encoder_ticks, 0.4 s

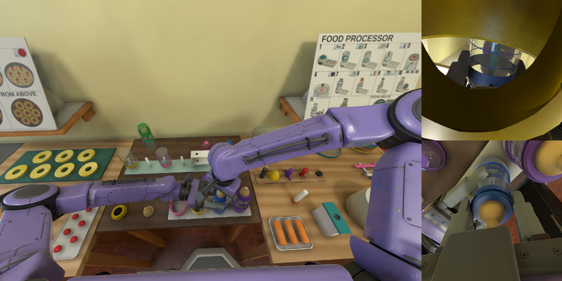R joints 126 27 63 129 -48 -76 148, 329 -47 143, 1 0 -100, -61 -79 0, 54. L joints 70 49 73 118 5 -30 66, 328 -50 97, -17 -97 -14, 99 -17 0, 57. Torso joints 785. Base. Camera 129 -3 641, 68 -2 -74, -4 -100 0
3478,2352,2761,3513,1497,1187,3735,54,2844,2604,2877,3391,2105,1707,2796,57,785,0,0,2048

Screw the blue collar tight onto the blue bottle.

3477,2350,2760,3513,1496,1188,3738,68,2840,2606,2879,3392,2106,1710,2793,80,785,0,0,2048
